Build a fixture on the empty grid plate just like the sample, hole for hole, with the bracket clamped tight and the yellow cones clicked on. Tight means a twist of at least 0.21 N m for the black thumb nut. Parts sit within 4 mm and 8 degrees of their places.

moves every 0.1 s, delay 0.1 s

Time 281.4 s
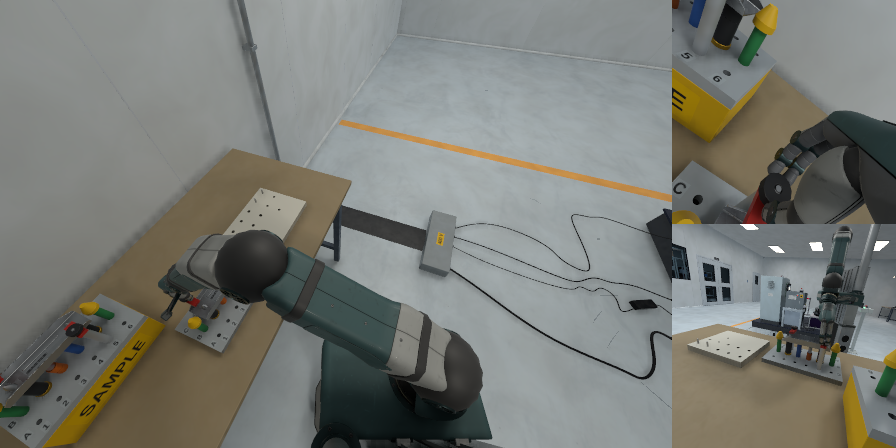C554 R377683315494599491412500548022t510528624i525564625m506566625e467571286 E500554

R502500503492512505500
R502500503495509504500t514531488
hold
hold
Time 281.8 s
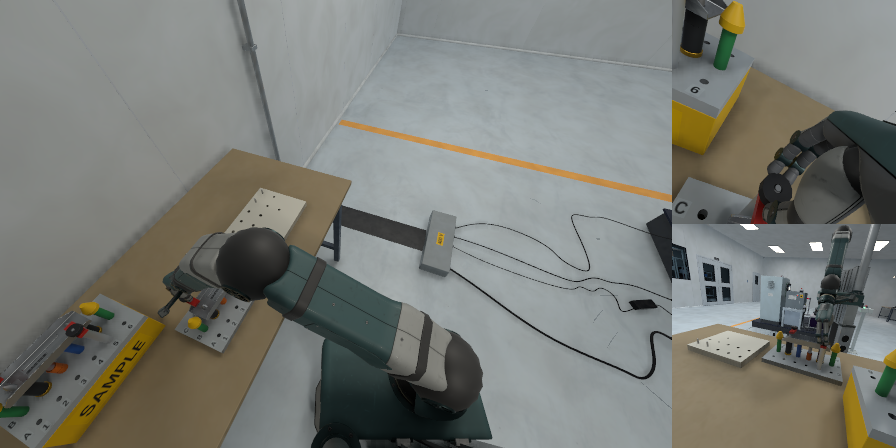C554 R377683315487598483420500559022t510528624i525564625m506566625e468571287 E500554

Rt515531488
hold
hold
R501500503
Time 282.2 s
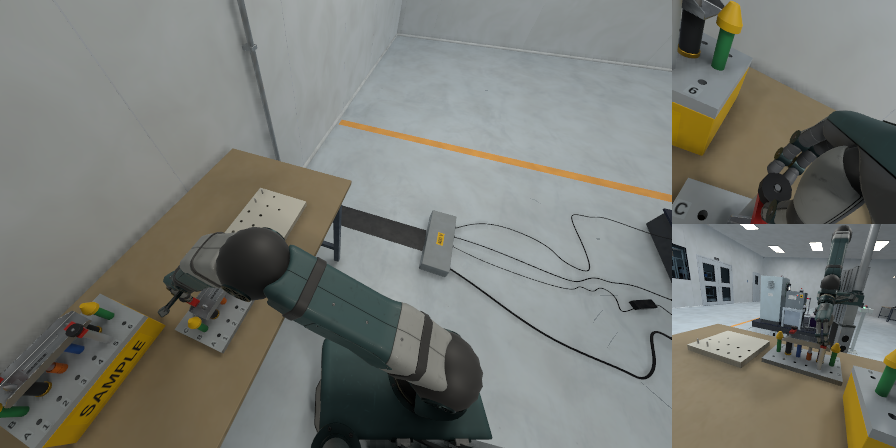C554 R377683315488598483420500559022t511528624i525564625m506566625e468571287 E500554

Rt515531487i496485494
hold
hold
Rt509520494i498490497m499490497
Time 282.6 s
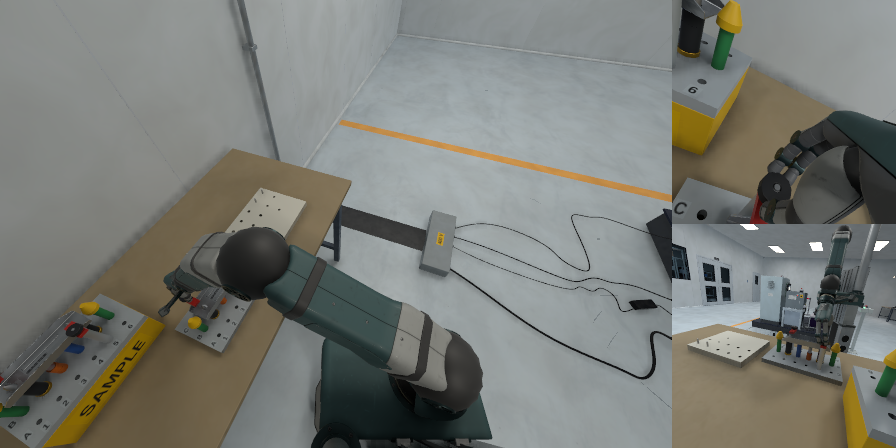C554 R377683315488598484420500559023t513527624i525565625m506565624e468571287 E500554

Rt501504500i500498500m500498500
Rt499498500i500501500m500502500
Rt500497500i500504500m500504500
Rt501493500i500508500m500508500
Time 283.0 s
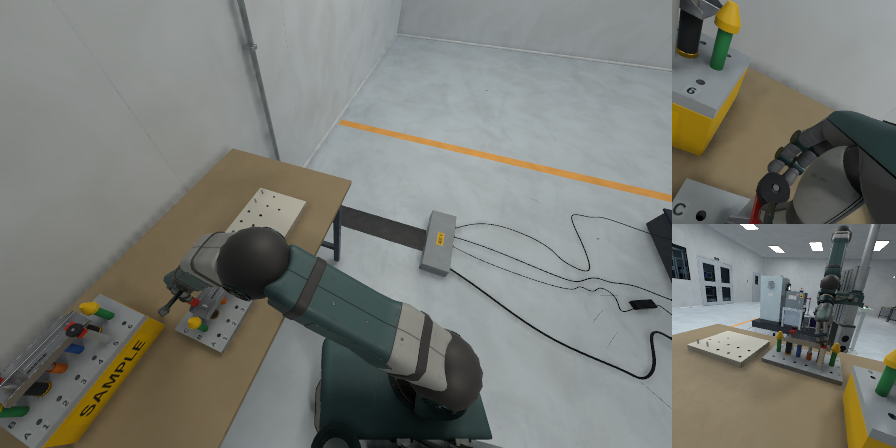C554 R377683315487598483420500560028t512524624i525567625m506567625e468571287 E500554

Rt502493500i499508500
Rt502495500i499505500
Rt502499500
R500500500502497498500
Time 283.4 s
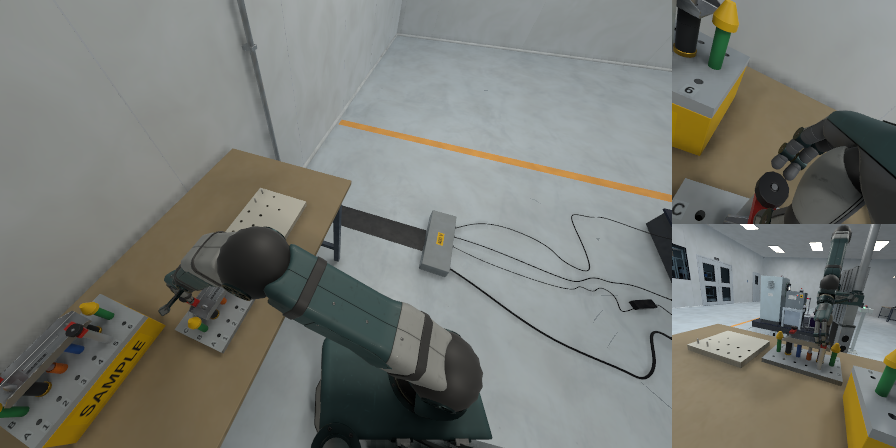C554 R377683316487598483420500560041t514518624i524574625m506574625e468571287 E500554

R499499499508487495500
R498499497513479492500
R498499497516476492500
R499500497516476494500
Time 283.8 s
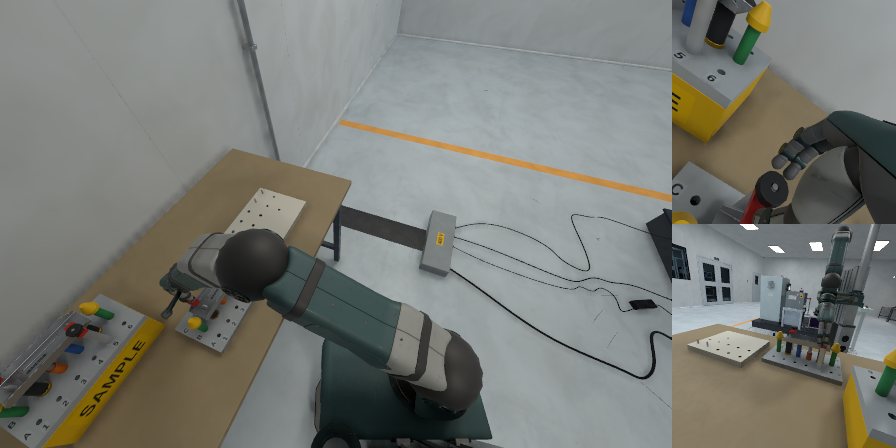C554 R377683315499600498407500538041t515519624i524574625m506574625e467572286 E500554

R500500496517476495500
R500500496516478497500
R500499497513482498500
R500500498509488499500
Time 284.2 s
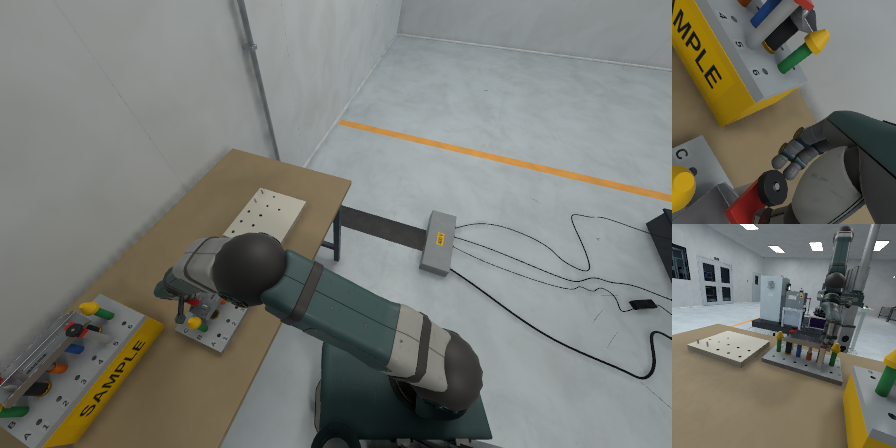C554 R377683315501598521400500507041t515519624i524574625m506574625e467571285 E500554

hold
hold
R501500500500500500500
hold
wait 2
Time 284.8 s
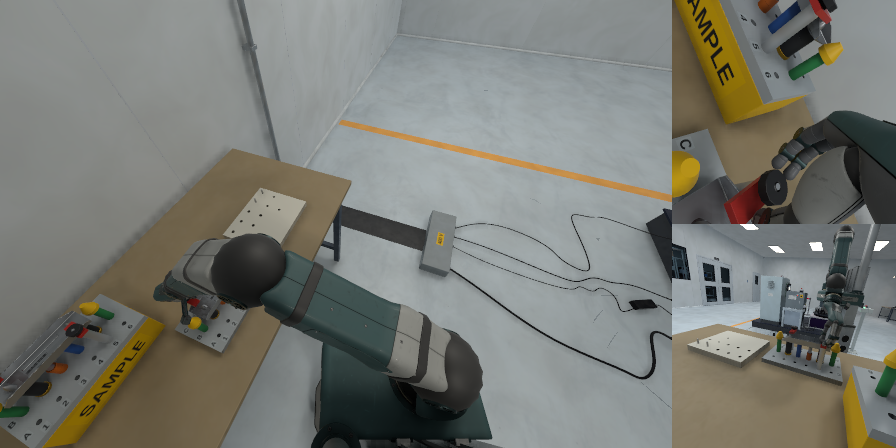C554 R377683315500597524400500502041t515519624i524574625m506574625e467571284 E500554

hold
R500499499
hold
R500500499
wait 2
Rt501504500i500496500m500497500
Rt501505500i500495500m500496500
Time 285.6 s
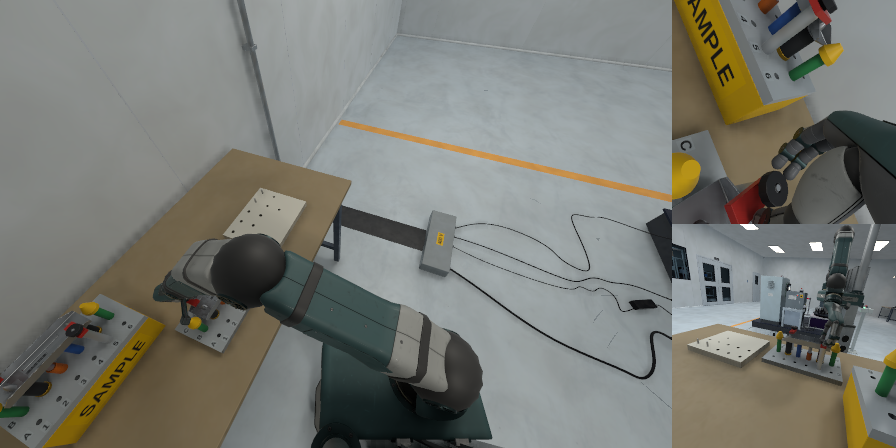C554 R377683315500597524400500502040t515519624i524574625m506574625e467571284 E500554

Rt500505500i500495500m500496500
Rt500504500i500495500m500496500
Rt500504500i500495500m500496500
Rt500504500i500495500m500496500
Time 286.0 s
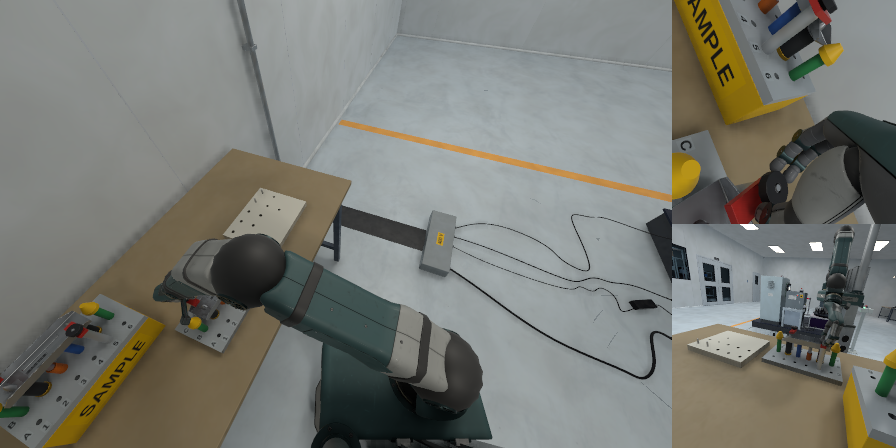C554 R377683315500597524400500502029t515525624i524568626m506569625e467571284 E500554

Rt500499500i499500500m500496500
R500500500t500503499i499497499m500499500
Rt501515496i498491498m500494498
Rt502525493i498487496m500491496
Rm500491496
Ri499487496m500491496
hold
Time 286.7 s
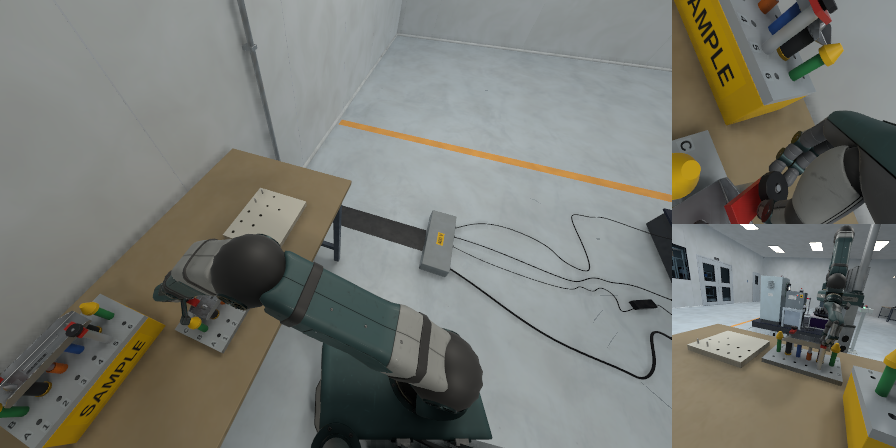C554 R377683315500597524400500502024t515527624i524566625m507565625e467571284 E500554

R500499501497504500500
R500499501493509500500
R500499502491512501500
R500499502491512501500
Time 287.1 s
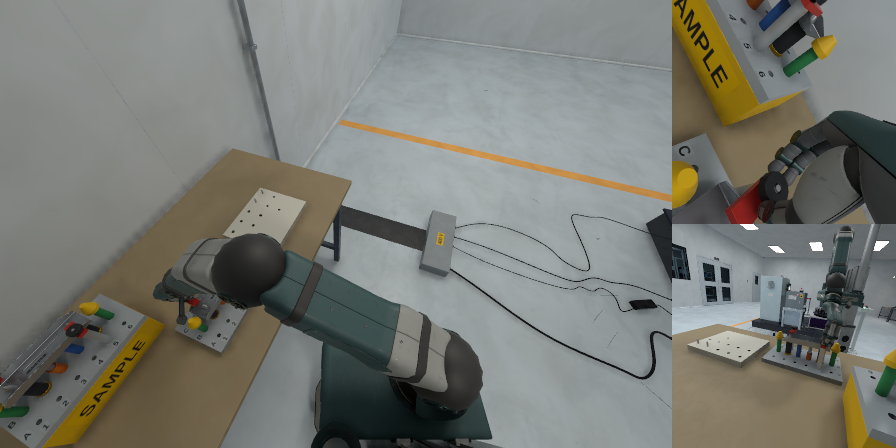C554 R377683315502599516401500513024t513527624i525565625m507566625e467572285 E500554

R500499502492512502500t506526491i497487496m499489496
R500499502492512502500t507529489i497485495m499487495
R501499502492512502500t509532488i497484495m498486495
R501499503492512503500
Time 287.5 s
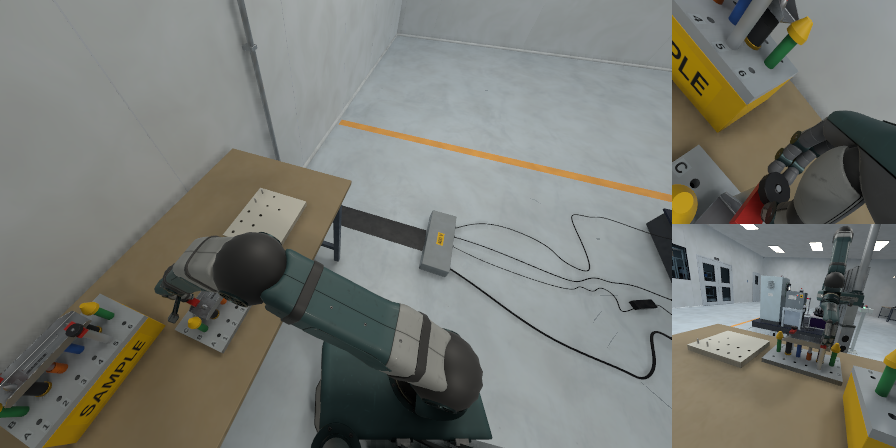C554 R377683315501600504404500529023t510527624i525564625m507566624e467572285 E500554

R501499503492513503500t512532488m499485494
R501499503492513503500
R501499503492513504500
R501499502492513505500t515531487
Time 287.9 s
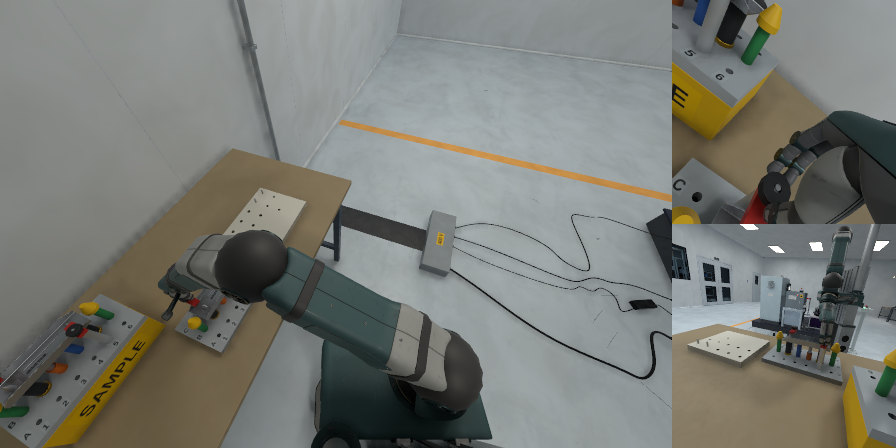C554 R377683315496600492411500546022t508528624i525564625m507565624e467572286 E500554

R502500502492513505500
R502500503492512505500t516532487
R501500503495508503500
hold
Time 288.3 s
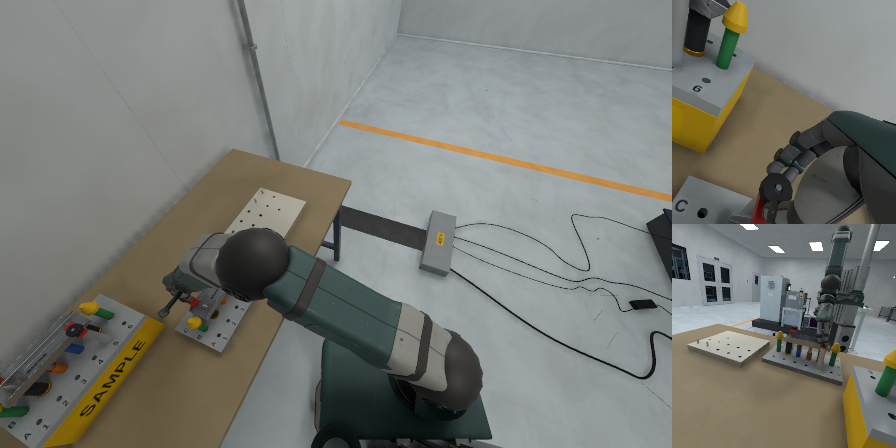C554 R377683315488598483419500559022t510528623i525563625m507566625e468571287 E500554

Rt516531488i496485494
hold
Rt513527490i497487495m499486495
Rt506512497i499495498m499494498
Rt499500500i500501500m500501500
Rt500498500i500503500m500503500
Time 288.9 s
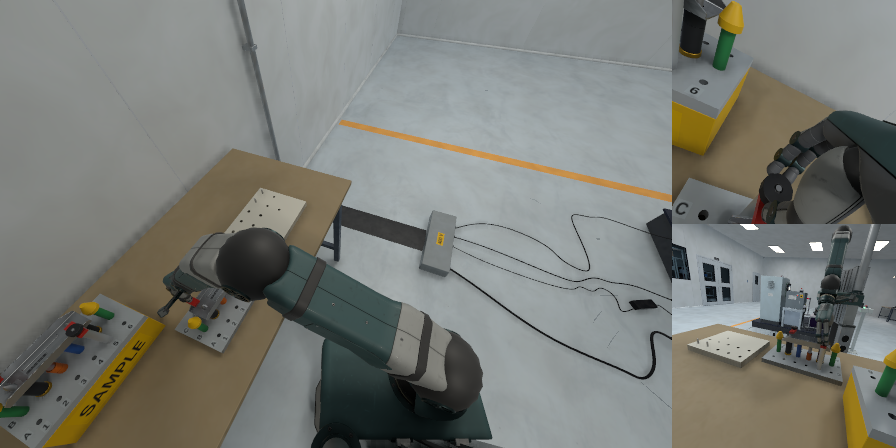C554 R377683315488598483419500559024t509526624i525564625m506567625e468571287 E500554

Rt501496500i500505500m500505500
Rt503492500i500511500m500509500
R501500501t505492500i499509500m500505500
Rt504496501i499505500
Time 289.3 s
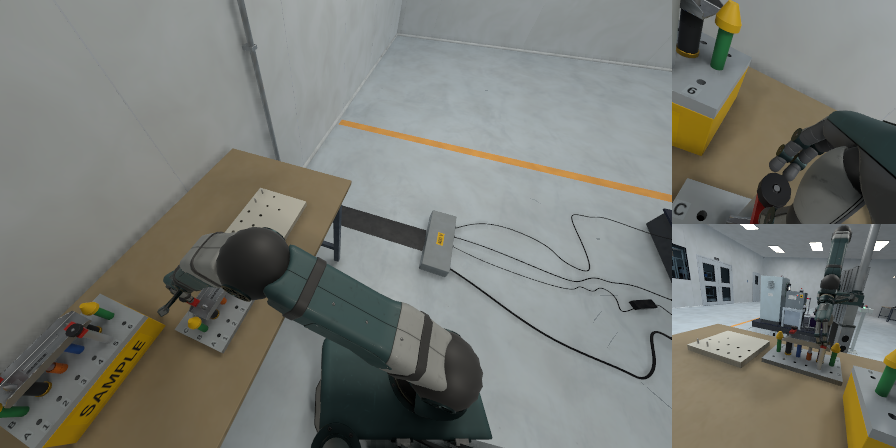C554 R377683315488598483420500560041t512519624i525574625m507575625e468571287 E500554

Rt503500501
Ri499499500
Rt501501500m500500501
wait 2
R501491500t500491500i500510500m500509500
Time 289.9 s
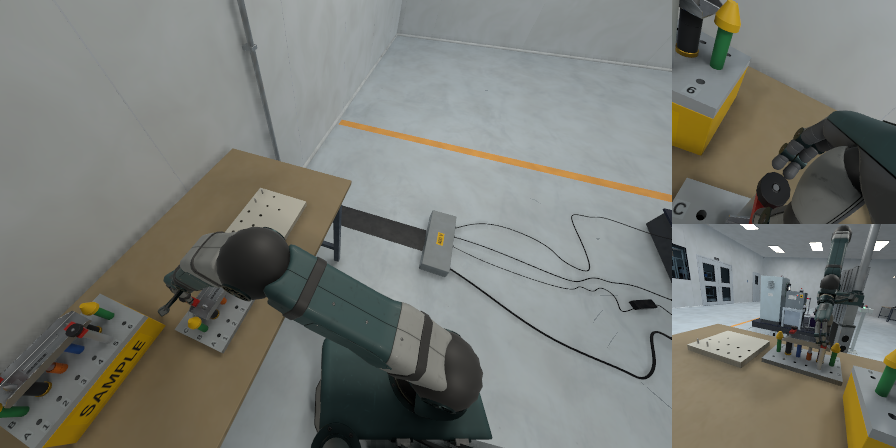C554 R377683315488598483420500560041t515519624i524574625m507575626e468571287 E500554

R503481502t500480500i500520500m500520500
R510474506502499499500
R518473511504497498500
R526473516506495497500
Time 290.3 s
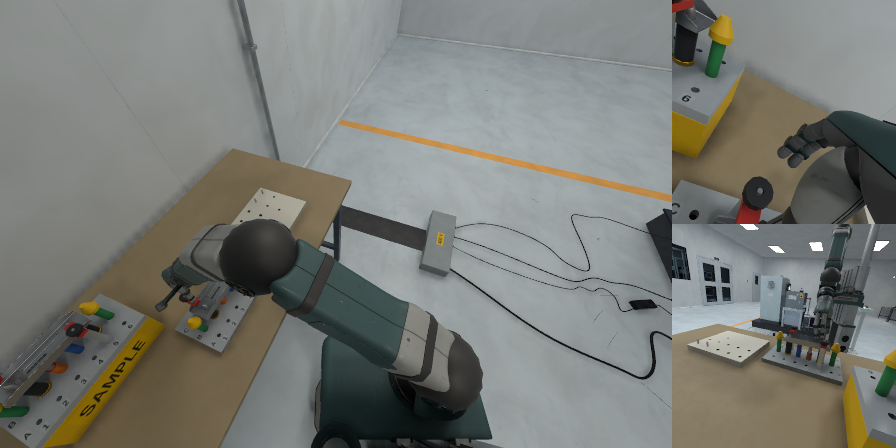C554 R381674318489598486419499558078t515500625i524593625m507594626e473563287 E500554

R532474520507494495500
R534476522507494494500
R533478521507494495500
R528483518506495496500
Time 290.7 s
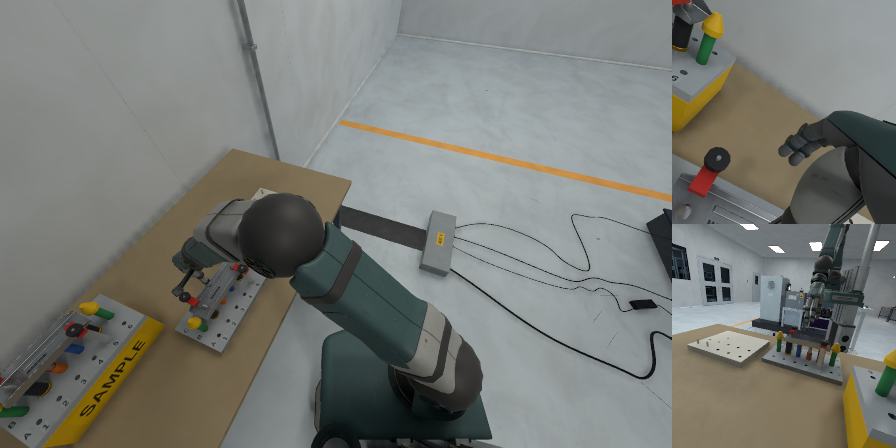C554 R395664327496600496414499551081t515499624i524594625m507595626e482553288 E500554

R521488514504496496500
R512494508502498497500
hold
R501500501
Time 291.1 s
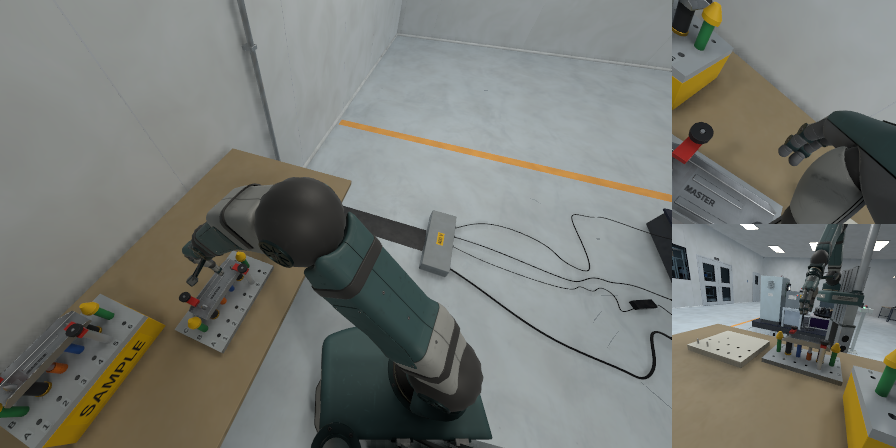C554 R401660330500600500412500548081t515499624i524594625m507595626e486549288 E500554

hold
hold
hold
hold
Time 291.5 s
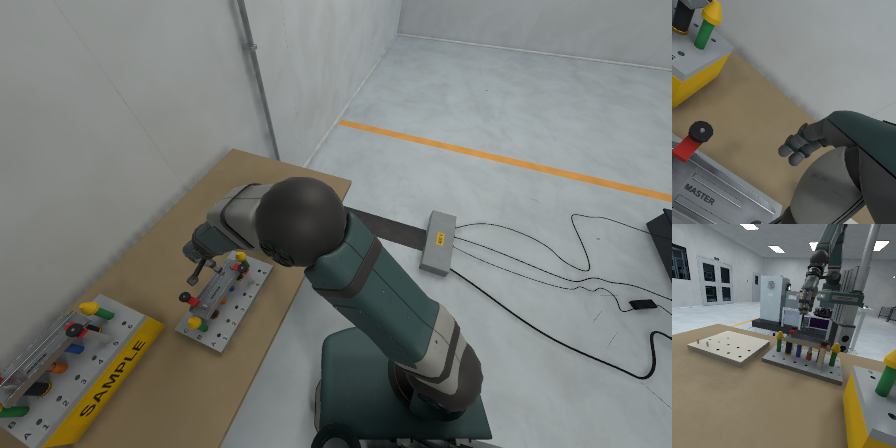C554 R401660331500600500412500548081t515499624i524594625m507595626e486549288 E500554

hold
hold
hold
hold
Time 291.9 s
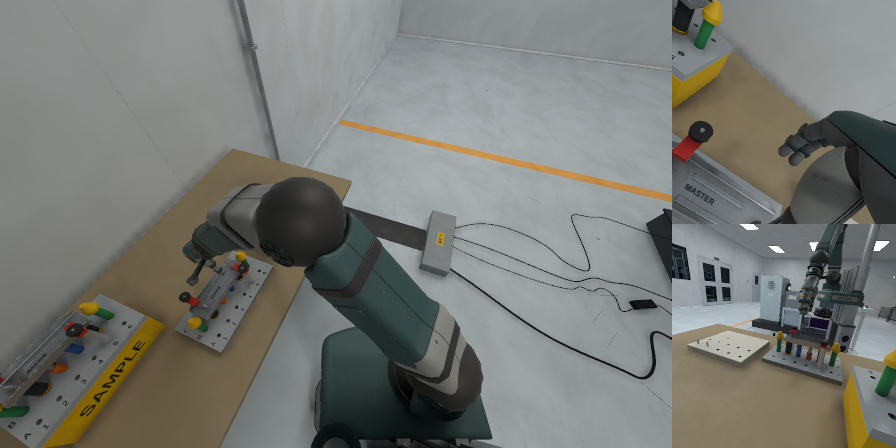C554 R401660331500600500412500548081t515499624i524594625m507595626e486549288 E500554

done
